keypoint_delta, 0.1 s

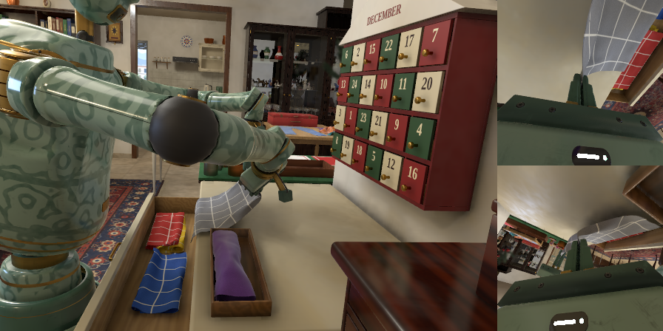R 36 254 879, -9 65 75, -70 50 -52, 3. L 9 251 1132, -6 100 5, -99 -5 -10, 2. Base. Camera 1118, 1 21 98, 100 -6 0

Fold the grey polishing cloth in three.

R516519502503497502497502497 L516518502506501499497500498
